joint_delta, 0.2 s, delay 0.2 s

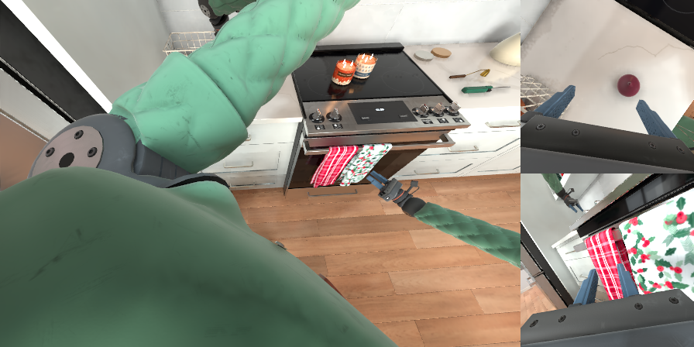R joints 71 34 -124 76 -139 -58 -145, 779 -79 764, 11 99 5, 98 -10 -16, 35. L joints 106 -4 107 102 102 76 56, 703 711 1088, 40 -2 -92, -38 -91 -14, 110. Torso joints 747. Camera 117 44 1489, 38 34 -86, 66 -75 -1

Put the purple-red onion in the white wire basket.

R444417502299426275522500 L487466527529506505487500
